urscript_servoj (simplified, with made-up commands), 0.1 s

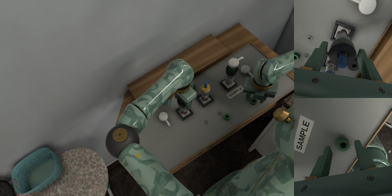R joints 77 55 -97 128 98 -96 -25, 342 -215 53, -1 0 -100, -77 -64 1, 44. L joints 97 18 -100 90 120 -96 19, 473 50 134, 0 0 -100, 99 12 0, 58. Torso joints 378. Base. Camera 112 248 978, 48 -9 -87, -50 -84 -19
right: servoj([1.3498, 0.9546, -1.6845, 2.2254, 1.7169, -1.6809, -0.4435])
right: rq_move(153)
left: servoj([1.6851, 0.3131, -1.7476, 1.5780, 2.1010, -1.6838, 0.3242])
left: rq_move(121)
set_torso([0.378])
set_base([0.000, 0.000, 0.0000])

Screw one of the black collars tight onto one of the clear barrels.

left: servoj([1.7382, 0.3013, -1.8205, 1.5786, 2.1240, -1.6100, 0.7453])
set_base([0.000, 0.000, 0.0001])
